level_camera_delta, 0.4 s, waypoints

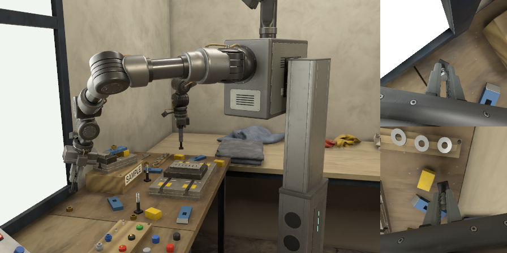R -53 443 1785, 0 100 1, -9 -1 100, 10. L -424 441 1209, -33 93 13, 85 23 47, 10. Base. Camera 542, 0 21 98, 100 1 0

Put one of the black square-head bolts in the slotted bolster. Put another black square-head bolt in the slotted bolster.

R557499425499438499490 L592497509502516492490 B500500500
